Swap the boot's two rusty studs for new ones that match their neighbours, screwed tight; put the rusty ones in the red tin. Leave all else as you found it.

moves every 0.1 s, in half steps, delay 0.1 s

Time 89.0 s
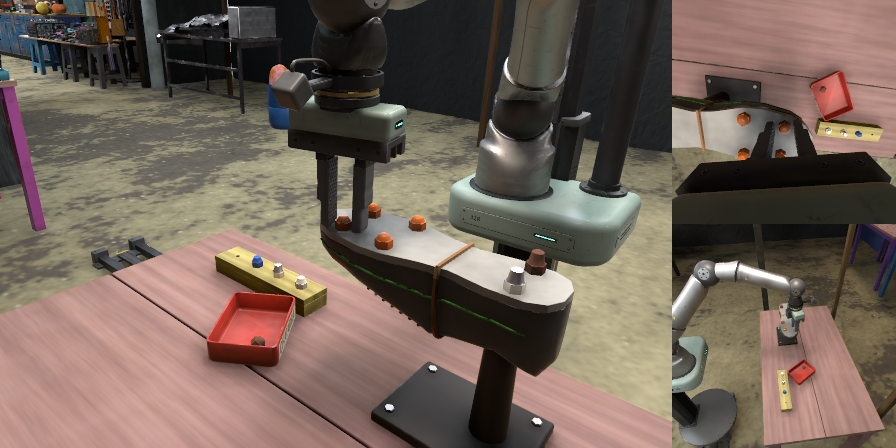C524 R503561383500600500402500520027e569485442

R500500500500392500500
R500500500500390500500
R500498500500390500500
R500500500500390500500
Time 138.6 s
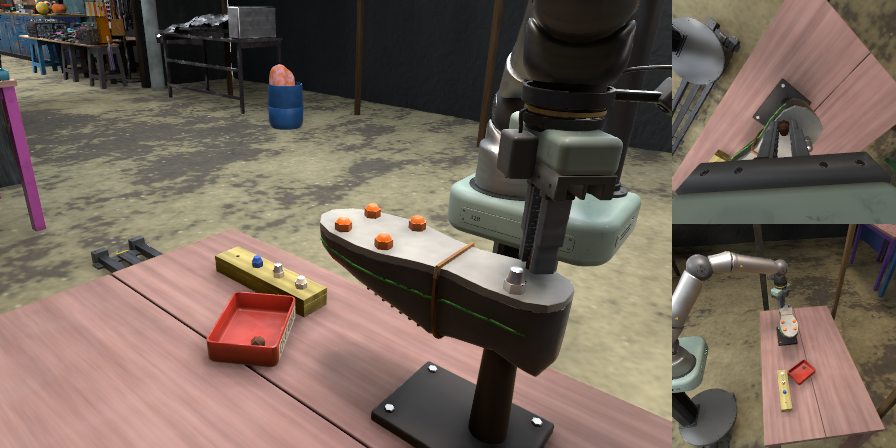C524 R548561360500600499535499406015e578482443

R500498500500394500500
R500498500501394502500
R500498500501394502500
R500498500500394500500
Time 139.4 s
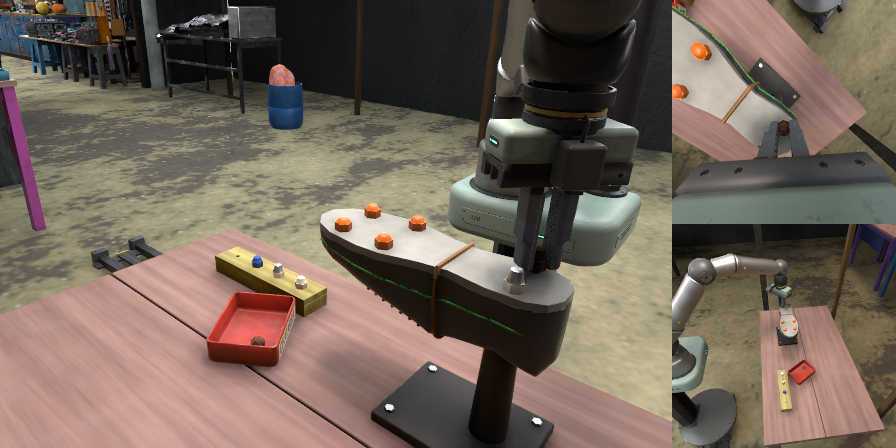C524 R548561360500600500595500530015e568482446

R500498500500394500500
R500498500498394501500
R500498500498394501500
R500498500500394500500
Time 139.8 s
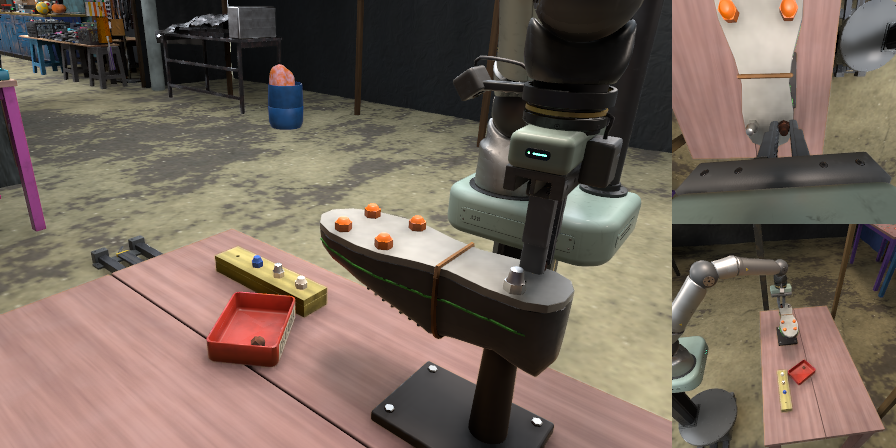C524 R548561360500600500535500594015e564483447

R500496500500394500500
R500496500498394501500
R500496500498394501500
R500494500500394500500
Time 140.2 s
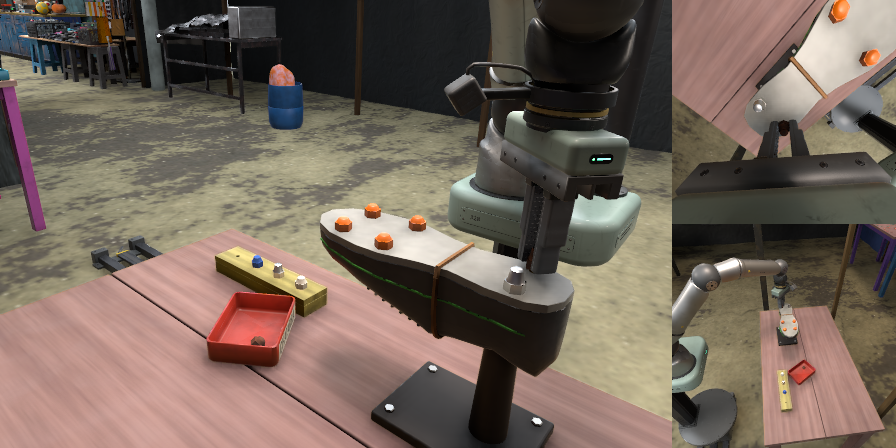C524 R548561360500600500465500594015e559484448

R500494500500394500500
R500494500497418499500
R500496500499462498500
hold
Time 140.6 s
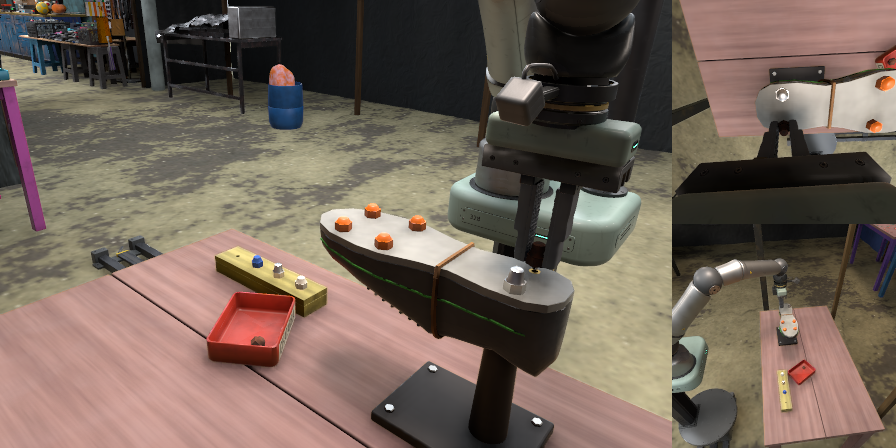C524 R548560360500600500420501560015e555485449

hold
R500500500500500500500
hold
R498488501
R499468503
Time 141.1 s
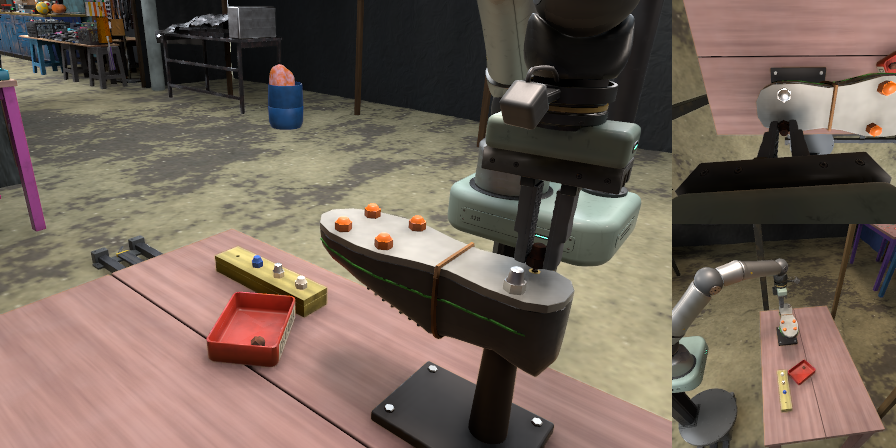C524 R548560360500600500420500560015e555485449

R481454512496504502500
R453454529491510504500
R429466543482516508500
R416484553472520512500
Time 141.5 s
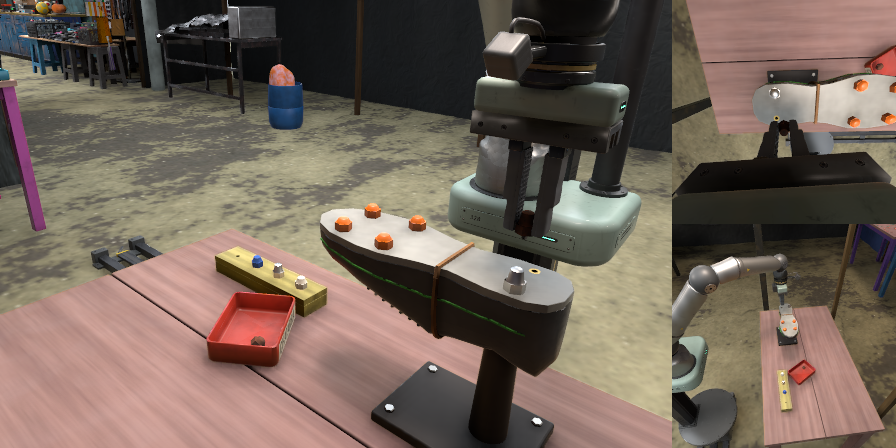C524 R541550364498600494423502564015e555478459

R409496556469522513500
R407500557469522513500
R407502557474524511500
R408500559482526510500
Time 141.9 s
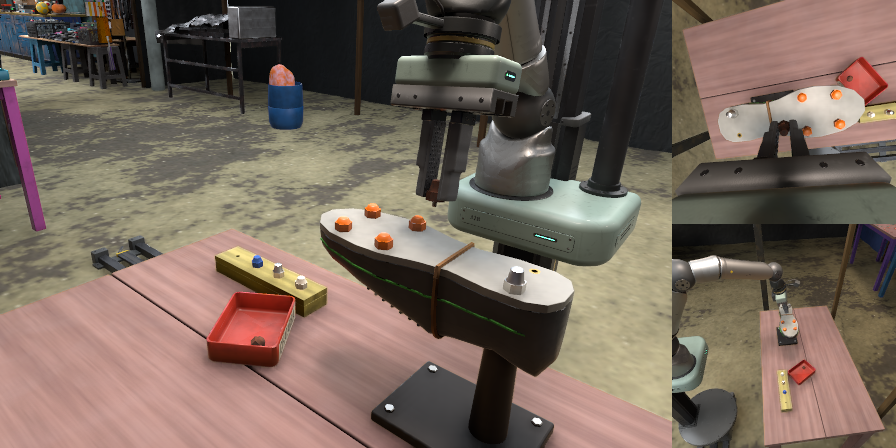C524 R518549378484595471436512576015e557469477

R407504557489528505500
R409512556494528502500
R408528554497526499500
R415544551498526494500
